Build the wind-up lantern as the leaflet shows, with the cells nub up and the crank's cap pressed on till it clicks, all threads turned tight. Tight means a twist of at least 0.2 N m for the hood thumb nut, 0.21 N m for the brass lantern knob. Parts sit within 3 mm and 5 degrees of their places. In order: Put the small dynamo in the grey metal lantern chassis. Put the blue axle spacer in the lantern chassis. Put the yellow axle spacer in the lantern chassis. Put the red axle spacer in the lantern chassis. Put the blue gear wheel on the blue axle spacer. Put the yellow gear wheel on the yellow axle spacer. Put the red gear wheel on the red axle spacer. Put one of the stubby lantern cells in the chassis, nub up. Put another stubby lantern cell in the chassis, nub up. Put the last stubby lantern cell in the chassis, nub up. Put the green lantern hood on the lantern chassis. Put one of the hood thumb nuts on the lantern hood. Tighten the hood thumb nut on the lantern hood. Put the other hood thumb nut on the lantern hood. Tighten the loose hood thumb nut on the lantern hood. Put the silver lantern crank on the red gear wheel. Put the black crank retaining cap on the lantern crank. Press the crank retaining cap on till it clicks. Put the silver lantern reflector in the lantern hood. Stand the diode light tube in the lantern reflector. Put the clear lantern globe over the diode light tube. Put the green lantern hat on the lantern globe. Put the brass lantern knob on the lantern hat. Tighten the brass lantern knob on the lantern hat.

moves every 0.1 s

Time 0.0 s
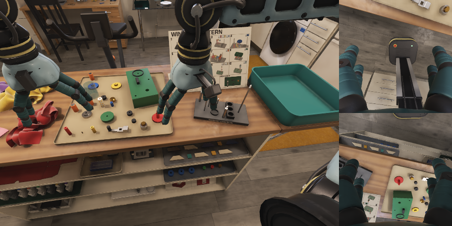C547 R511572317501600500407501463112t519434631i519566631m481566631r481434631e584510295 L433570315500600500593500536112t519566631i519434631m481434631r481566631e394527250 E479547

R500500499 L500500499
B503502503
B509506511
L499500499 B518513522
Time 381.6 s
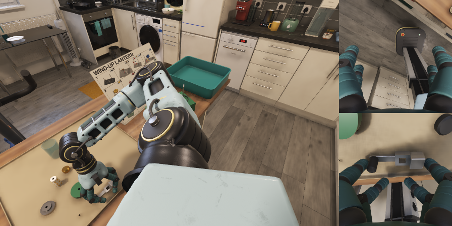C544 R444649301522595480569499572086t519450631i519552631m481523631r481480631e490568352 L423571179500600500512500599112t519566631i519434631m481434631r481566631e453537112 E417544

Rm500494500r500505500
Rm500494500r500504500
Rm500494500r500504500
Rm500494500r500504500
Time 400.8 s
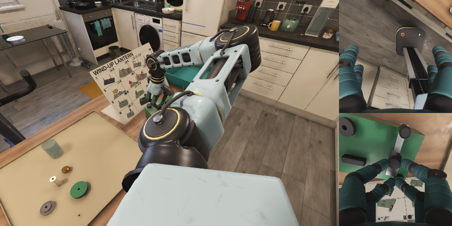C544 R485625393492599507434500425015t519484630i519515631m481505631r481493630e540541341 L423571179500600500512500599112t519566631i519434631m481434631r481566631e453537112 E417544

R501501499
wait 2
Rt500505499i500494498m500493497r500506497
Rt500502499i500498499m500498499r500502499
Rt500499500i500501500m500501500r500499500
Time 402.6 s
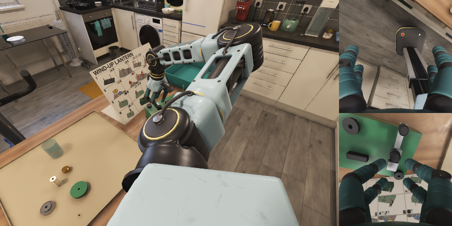C544 R485620393492599507434500425027t519478631i519522631m481521631r481478631e541539340 L423571179500600500512500599112t519566631i519434631m481434631r481566631e453537112 E417544

hold
R508499507e501505501
R514499514
R514502514
R509505509
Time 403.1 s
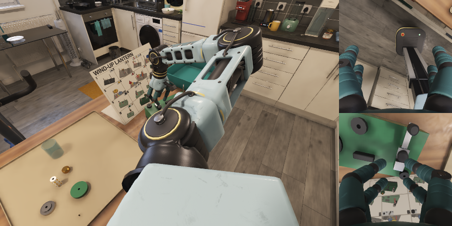C544 R488620396492599507434500425027t519478631i519522631m481521631r481478631e542541340 L423571179500600500512500599112t519566631i519434631m481434631r481566631e453537112 E417544

R504508503
R501508501
R501509500
R501508499
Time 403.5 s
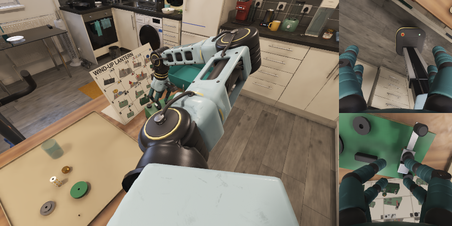C544 R488623397492599507434500425027t519478631i519521630m481521631r481478631e541542341 L423571179500600500512500599112t519566631i519434631m481434631r481566631e453537112 E417544

R501507499
Ri500501501
Ri500502502
hold
hold
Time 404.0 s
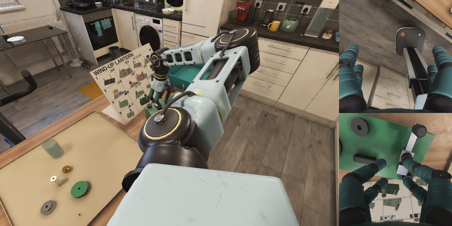C544 R488624397492600506434499425025t519478631i519520630m481521631r481478631e541542342 L423571179500600500512500599112t519566631i519434631m481434631r481566631e453537112 E417544

Ri500503503
R501503501t500494500i500510503m500507501r500494501
R501493501t500487499i500520502m500514500r500487500
R499483499501499500500i500523501
R491478490501496500500t500492500i500522500
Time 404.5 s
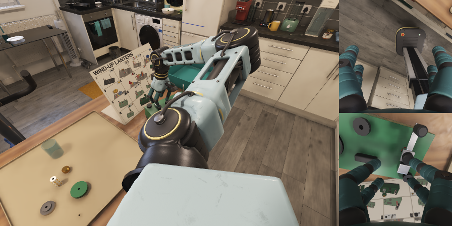C544 R488622397492600506434500425050t519468631i519534632m481531631r481469631e541541340 L423571179500600500512500599112t519566631i519434631m481434631r481566631e453537112 E417544

R482478478501492500500i500504499r500496500e504496496
R467483461500486500500i500496499
R456488448500481500500
R447492440499477500500i500496500
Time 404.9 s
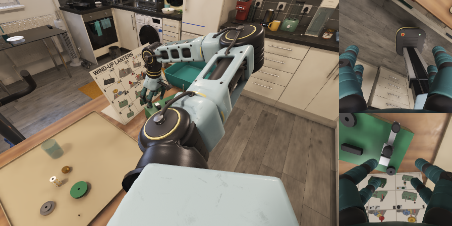C544 R481616390492599506441500419058t519464631i519538631m481535631r481465631e542539339 L423571179500600500512500599112t519566631i519434631m481434631r481566631e453537112 E417544

R444495436499476500500e486502510
R442498434499475500500e480506515
R443499433499475500500i500499500e475510518
R443500432499475500500e468512521
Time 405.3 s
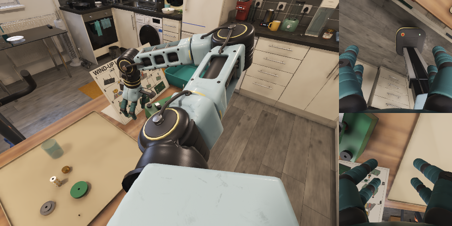C544 R464615370491600504464501407055t519464631i519536631m481535631r481465631e536540343 L423571179500600500512500599112t519566631i519434631m481434631r481566631e453537112 E417544

R443500432499475500500e460517523
R443502432499475500500e453522524
R443503433499475500500
R444504433499475501500
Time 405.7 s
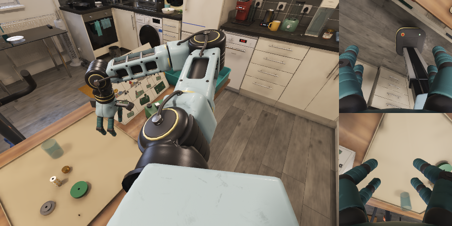C544 R443616346492600501494500400055t519464631i519535631m481535631r481465631e522546351 L423571179500600500512500599112t519566631i519434631m481434631r481566631e453537112 E417544

R445506433499475501500
R445507432500475501500
R445509432500475501500
R445512432500475500500
